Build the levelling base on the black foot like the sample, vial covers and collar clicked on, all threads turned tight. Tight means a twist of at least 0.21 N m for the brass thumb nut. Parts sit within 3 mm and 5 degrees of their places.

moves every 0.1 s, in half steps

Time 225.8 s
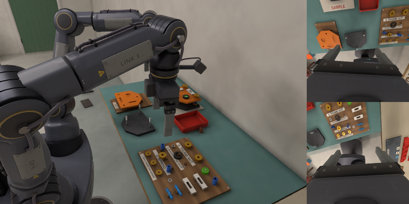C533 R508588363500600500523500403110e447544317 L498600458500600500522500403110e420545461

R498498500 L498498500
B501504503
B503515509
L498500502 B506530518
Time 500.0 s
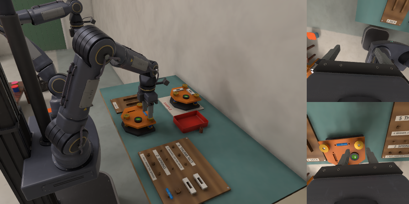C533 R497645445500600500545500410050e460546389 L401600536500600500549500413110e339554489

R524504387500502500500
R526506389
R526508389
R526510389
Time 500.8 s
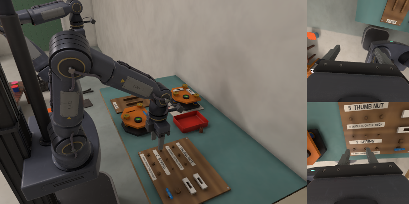C533 R508648400500600500543501410050e452545369 L401600535500600500549500413110e339554489

R526512389498502498500
R526512391
R526512389500502500500
R526512393
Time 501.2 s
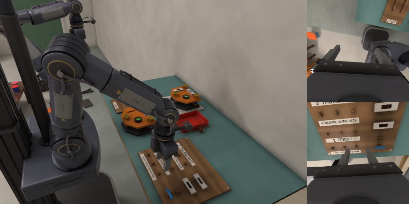C533 R513651377500600500542500409050e452545366 L401600535500600500549500413110e339554489

R526512397
R521512413498502500500
R512516438
R505518466
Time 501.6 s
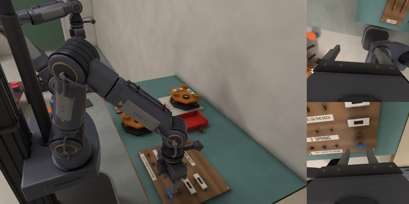C533 R518654359500600500541500409050e456547365 L401600535500600500549500413110e339554489

R502512490
R500504498
hold
hold
hold
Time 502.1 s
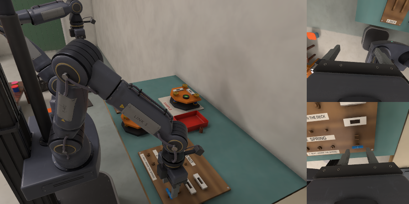C533 R518656358500600500541500409050e458548365 L401600535500600500549500413110e339554489

hold
R500500502
R500500504
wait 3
R500506498
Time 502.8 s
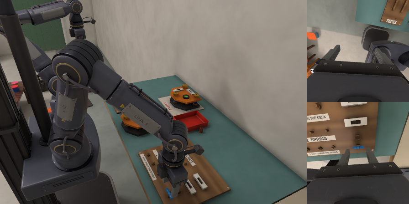C533 R518656358500600500541500409050e458548365 L401600535500600500549500413110e339554489

R500514498
R498522498
R498526498
R498524498
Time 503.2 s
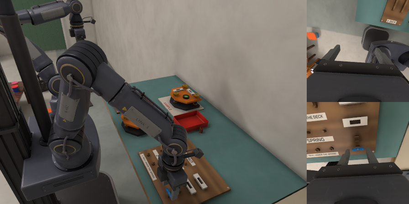C533 R518660358500600500541500409050e460549365 L401600535500600500549500413110e339554489

R498516500
R500508502
hold
hold
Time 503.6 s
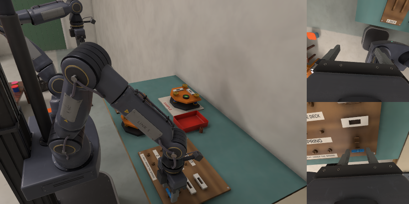C533 R518662358500600500541500409050e462550366 L401600535500600500549500413110e339554489

R498498500
hold
hold
R500498500500500500486
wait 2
R498500500
hold
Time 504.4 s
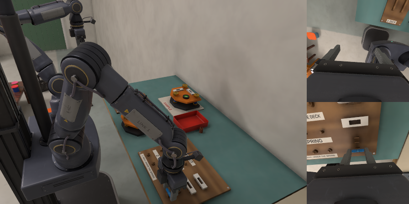C533 R518662358500600500541500409040e462549366 L401600535500600500549500413110e339554489

hold
hold
R498500498500500500496
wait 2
R498488500
R498474502500502500500
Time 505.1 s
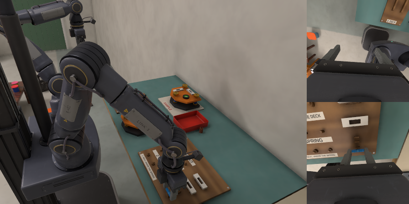C533 R518662358500600500541500409039e462549366 L401600535500600500549500413110e339554489

R496452512500506498500
R489440526500510500500
R476446555500522500500
R467466583500532500500
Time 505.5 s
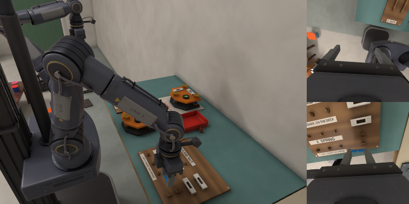C533 R515651366500600500530499404039e453546365 L401600535500600500549500413110e339554489

R461480597500538500500
R461486597502540500500
R460488601502542500500
R460488599502540500500
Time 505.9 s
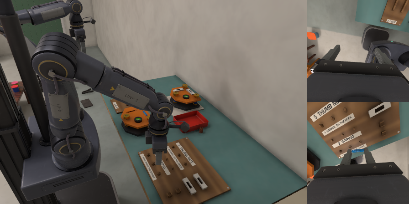C533 R507648386501600500502499400039e446544365 L401600535500600500549500413110e339554489

R460488601500542502500
R461488597500540502500
R461488597502540500500
R460488599502542500500
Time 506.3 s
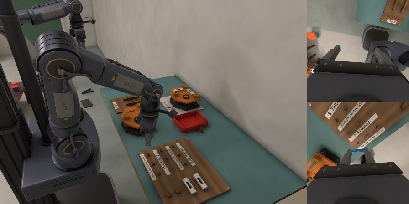C533 R499645406500600499474500403039e446544366 L401600535500600500549500413110e339554489

R461490597502540500500
R460490599500540500500
R461492597502540500500
R460494599502542500500
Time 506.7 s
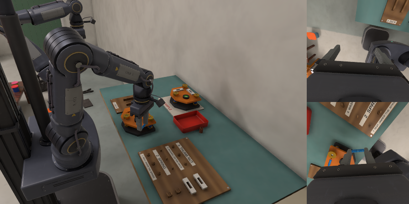C533 R491644426500600499448500414039e450543373 L401600536500600500549500413110e339554489

R460496601502542500500
R460496601500542500500e514498567
R458498599502540500500e507498572
R461498597502540500500e505500572
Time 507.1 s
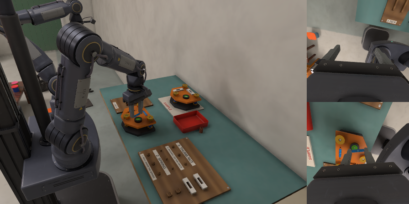C533 R483643447500600499426500433039e453543386 L401600536500600500549500413110e339554489

R461498597502540500500
R463502595500540500500
R469512573502532500500
R480526549502522500500
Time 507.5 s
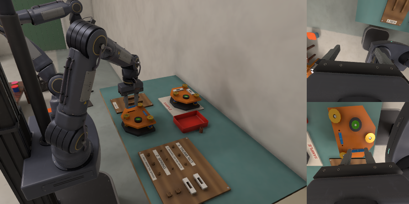C533 R476645464500600499412500453039e454544401 L401600536500600500549500413110e339554489

R491532522
R496530506
R500518496
hold
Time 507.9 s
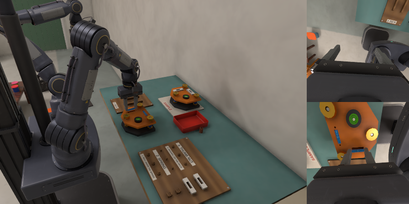C533 R475650466500600500411500455039e455545406 L401600536500600500549500413110e339554489

hold
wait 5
R498500496
hold
hold
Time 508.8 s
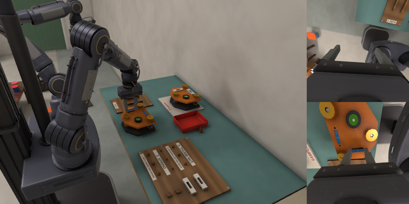C533 R475650466500600500411500455039e455545406 L401600536500600500549500413110e339554489

R500498498
R502500500502500496500
R504504500506500488500
R502506500506500486500
R502506498
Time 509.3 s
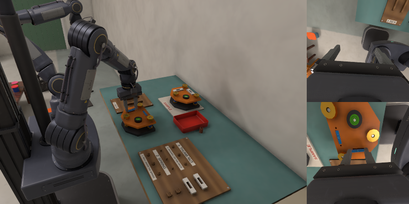C533 R476651466506600503411507455039e453545405 L401600536500600500549500413110e339554489

R500506498
hold
R496500498
R496498496
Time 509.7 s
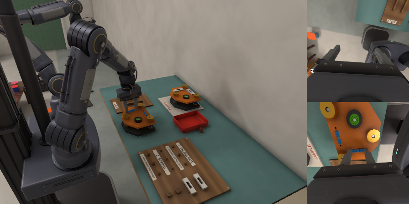C533 R476652466507600503411508455039e452545406 L401600536500600500549500413110e339554489

R496500496500500502500
R498504498498500506500
R500506500496500510500
R502506498496500510500
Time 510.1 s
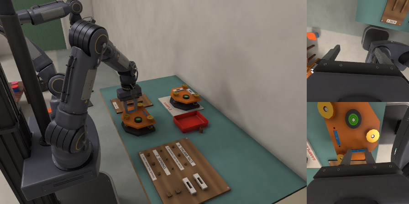C533 R475653466503600501411504455039e454545407 L401600536500600500549500413110e339554489

R502504498496500508500
hold
R498502498500500500510
R500498498502500500507
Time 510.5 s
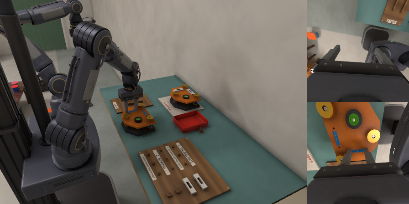C533 R476653466500600500411500455039e456546408 L401600536500600500549500413110e339554489

R500498498
R500498500500500500500
hold
hold
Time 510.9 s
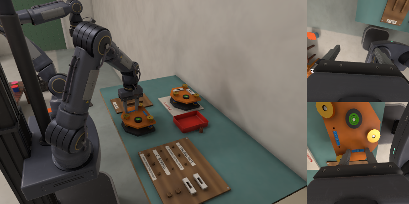C533 R476653466500600500411500455046e456546408 L401600536500600500549500413110e339554489

hold
hold
R500488498
R500474496
R506454486
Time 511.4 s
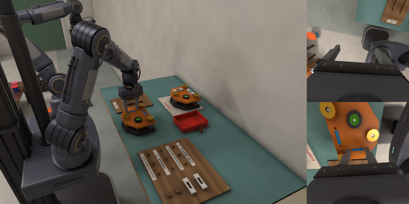C533 R476650466500600500411500455046e455546406 L401600536500600500549500413110e339554489

R515446471500500500483
R532464443
R549490418500502500500
R558506402
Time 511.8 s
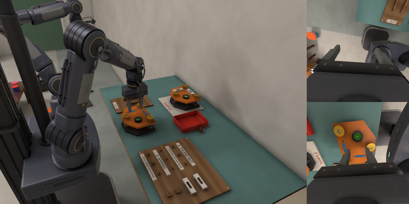C533 R483644454500600500410500456043e454543396 L401600536500600500549500413110e339554489

R560506400
R560504400
R557502404498502500500
R558502402
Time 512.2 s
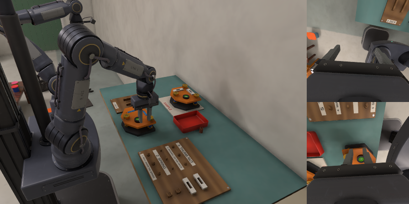C533 R495645434499600500410499456029e454543384 L401600536500600500549500413110e339554489

R557504404500502498500
R557508404500502498500
R558510402
R557512404
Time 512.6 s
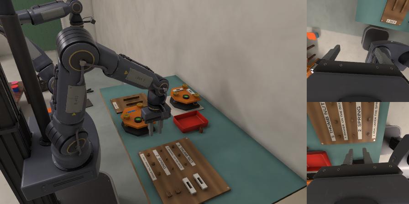C533 R507647414500600500410500457029e454544377 L401600536500600500549500413110e339554489

R557512404500502500500
R557514404
R557512404
R557512404
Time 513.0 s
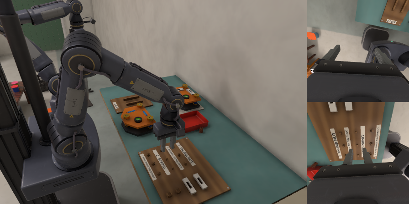C533 R519650395499600500409500458029e458545375 L401600535500600500549500413110e339554489

R557512404498502500500
R557514404
R557514404500502498500
R553512410500502498500
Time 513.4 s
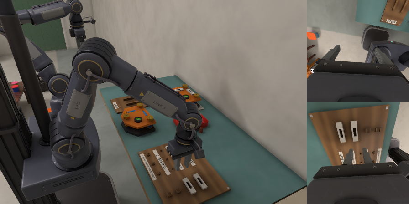C533 R531653375500600500409500459029e465549374 L401600535500600500549500413110e339554489

R545510426
R530514449
R515518475
R504512492
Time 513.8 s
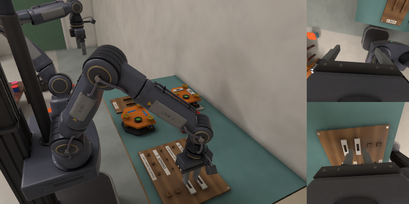C533 R536656366500600500409500459029e472553372 L401600535500600500549500413110e339554489

hold
hold
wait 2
R498498502
hold
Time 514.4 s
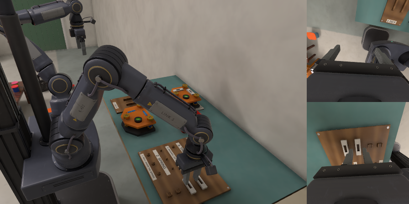C533 R536656366500600500409500459029e472553372 L401600535500600500549500413110e339554489

R498498502
hold
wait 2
R498508500
R496516498
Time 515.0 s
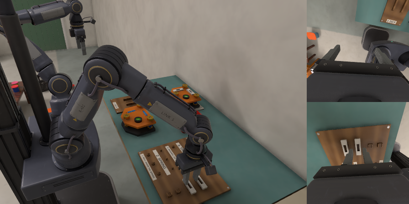C533 R536657366500600500409500459029e472553373 L401600535500600500549500413110e339554489

R496528498
R498532498
R498528500
R498518500
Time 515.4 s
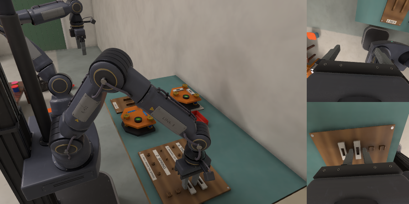C533 R536663366500600500409500459029e475555373 L401600535500600500549500413110e339554489

hold
R500500500
R500498500
hold
R498498500500500500480
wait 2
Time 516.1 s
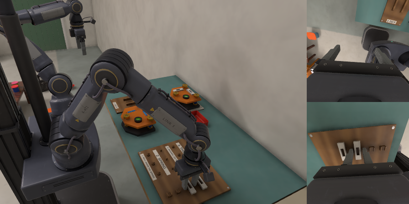C533 R536663366500600500409500459029e476555373 L401600535500600500549500413110e339554489

hold
hold
hold
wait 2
R500488500
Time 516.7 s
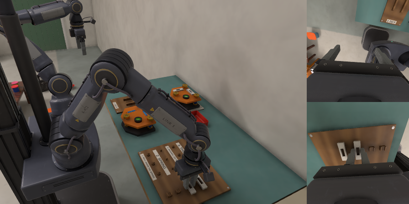C533 R536663366500600500409500459018e476555373 L401600535500600500549500413110e339554489

R498476500
R496454504
R492440514
R480442543
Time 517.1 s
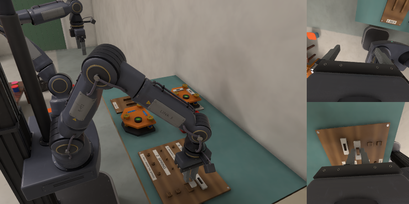C533 R535654368500600500409500460018e471552373 L401600535500600500549500413110e339554489

R465458573
R457474595
R452482598500498500500
R452486602
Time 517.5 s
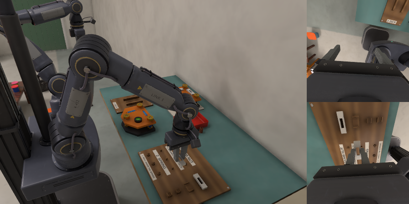C533 R527649387500600499409500459018e463548375 L401600535500600500549500413110e339554489

R454488600
R454488602
R452486600500498502500
R452486602
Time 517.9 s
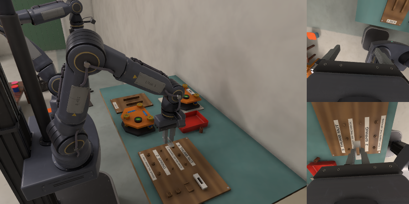C533 R517646408500600499409500458018e459545378 L401600535500600500549500413110e339554489

R452488602502498500500
R454488602502498500500
R454488602
R452490602
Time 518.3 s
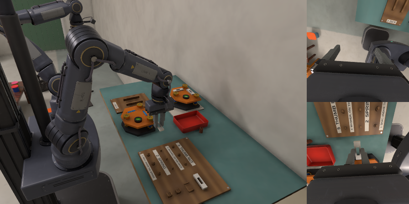C533 R508644429500600499410500457018e458544384 L401600536500600500549500413110e339554489

R452492600500498500500
R452494602
R454496600
R454496602502498500500e506508552
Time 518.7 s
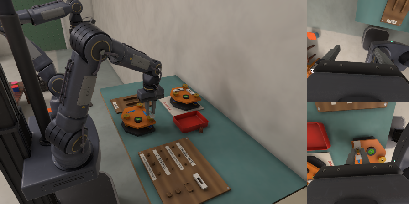C533 R499643450500600499410499456018e458545395 L401600536500600500549500413110e339554489

R457500595
R468514567
R481528539
R491534516
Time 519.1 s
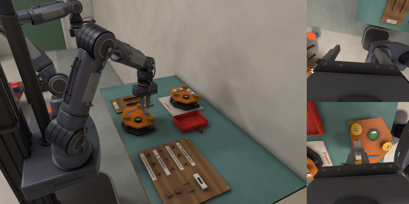C533 R493647463500600499410500456018e459547404 L401600536500600500549500413110e339554489

R498530502
R500518496
hold
hold
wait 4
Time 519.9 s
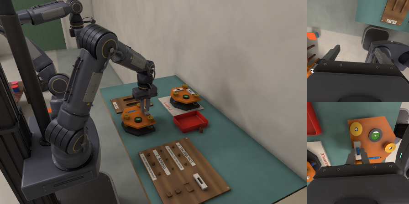C533 R493650463500600500410500455018e460548406 L401600536500600500549500413110e339554489

hold
R500504498500498500500
R500510498
R500514496500498500500
R500514498
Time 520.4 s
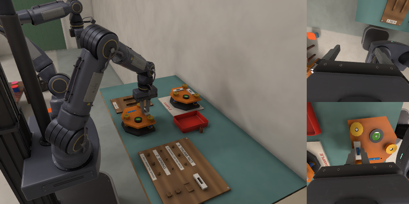C533 R493652463500600500411500455018e461548407 L401600536500600500549500413110e339554489

R500512498
R500512498
R500516498
R500522498
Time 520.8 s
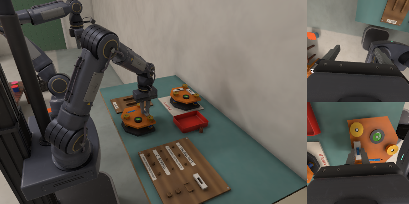C533 R493653463500600500411500454018e461548408 L401600536500600500549500413110e339554489

R500526498
R500530498
hold
hold
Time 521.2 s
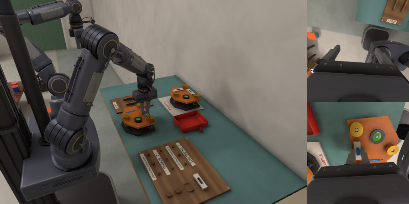C533 R493653463500600500411500454018e462549408 L401600535500600500549500413110e339554489

hold
R500520496
R500512496
R500504496
R500498498
